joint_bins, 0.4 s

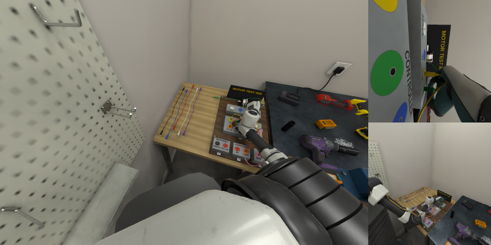R joints -7 43 75 -33 -47 38, 378 -675 59, -12 -81 -58, 94 -28 19, 0, tips 12 37 106, 19 56 110, 7 45 63, -11 43 56, -22 42 51. Torso joints 422. Base. Head -22 53. Camera 59 -32 666, 55 -22 -81, -37 -93 0

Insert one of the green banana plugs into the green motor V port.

127 129 131 129 125 129 27 125 103 141 122 154 142 128 127 136 128 126 133 129 126 134 128 128 128 128 128 128
